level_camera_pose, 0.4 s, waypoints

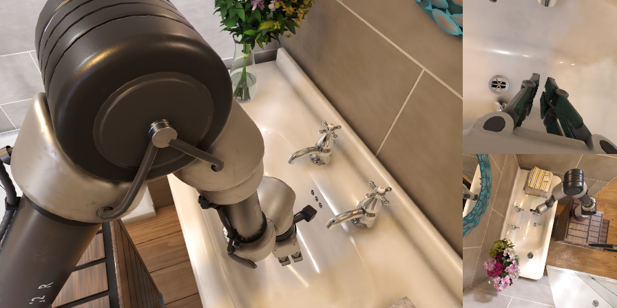R 141 713 300, 30 95 3, 18 -2 -98, 14. Camera 1522, 1 76 65, 100 -1 0
R535678325530595503518498402014

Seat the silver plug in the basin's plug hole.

R525684328495597525543524413023
